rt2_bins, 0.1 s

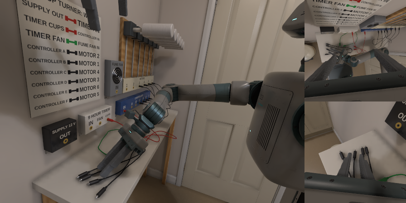R 593 183 45, 43 56 -71, 79 -61 0, 26. L 593 164 514, 18 -49 -85, 0 -87 50, 128. Base. Camera 336 510 403, 31 -92 -25, -93 -34 10

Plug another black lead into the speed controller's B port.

0 130 130 123 128 128 128 203 128 128 128 128 128 128 0 128 128 128
